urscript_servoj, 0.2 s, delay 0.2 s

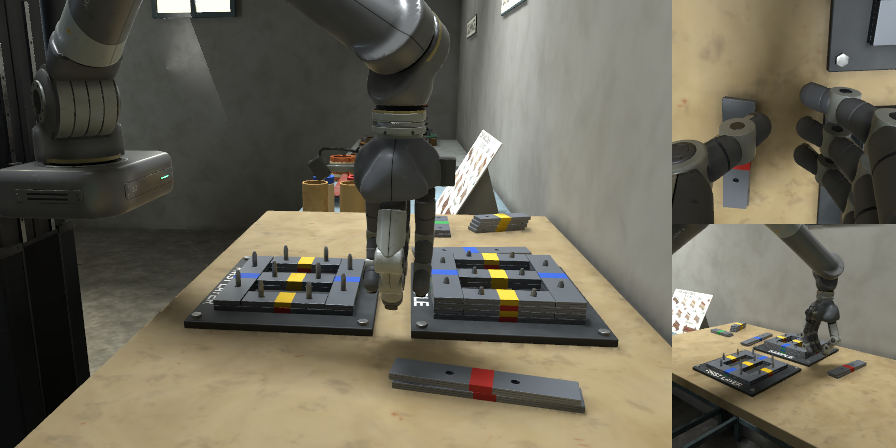R joints 42 43 20 83 -34 67 -122, 614 -297 96, -1 1 -100, 8 100 1, 21, tips 0 -23 176, 30 21 178, 0 21 178, -30 21 178. Torso joints 773. Base. Camera 633 -977 334, -13 96 -24, 99 13 -1
servoj([0.7292, 0.7510, 0.3546, 1.4496, -0.6007, 1.1768, -2.1218])
rq_move(220)
set_thumb([0.000, -0.023, 0.176])
set_index([0.030, 0.021, 0.178])
set_middle([0.000, 0.021, 0.178])
set_ring([-0.030, 0.021, 0.178])
set_torso([0.773])
set_base([0.000, 0.000, 0.0000])

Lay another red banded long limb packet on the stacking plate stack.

servoj([0.6535, 0.9854, 0.3030, 0.9951, -0.6701, 1.4122, -2.2299])
rq_move(219)
set_thumb([0.000, -0.024, 0.176])
set_base([0.000, 0.000, -0.0002])
